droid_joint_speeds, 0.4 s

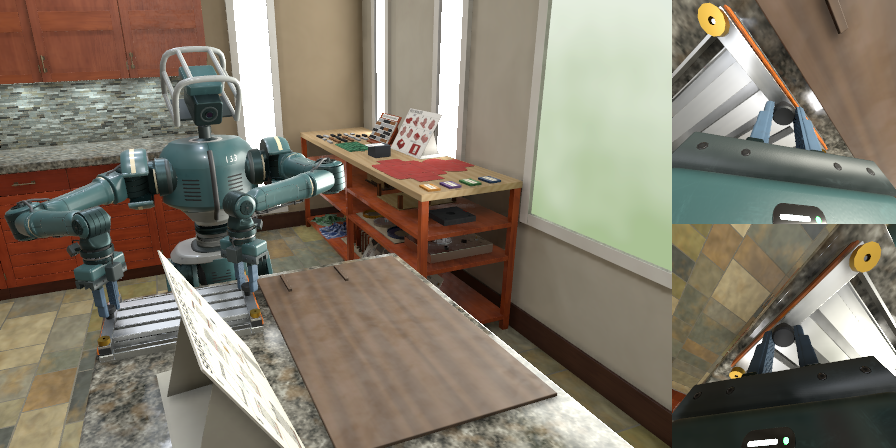R joints 77 56 -71 97 -96 99 165, 479 -297 979, 0 0 -100, -82 57 0, 28. L joints 93 15 -93 83 -86 88 -162, 488 22 979, 0 0 -100, 76 65 0, 28. Torso joints 403. Base. Camera 1627 -129 1524, -89 31 -33, 33 94 -3

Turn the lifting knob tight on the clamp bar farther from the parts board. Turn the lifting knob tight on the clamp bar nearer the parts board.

[0.00, 0.00, 0.00, 0.00, 0.00, 0.01, 0.00, 0.63, 0.00, -0.01, -0.01, 0.00, -0.01, 0.00, 0.00, 0.63, 0.000, 0.000, 0.000, 0.000]
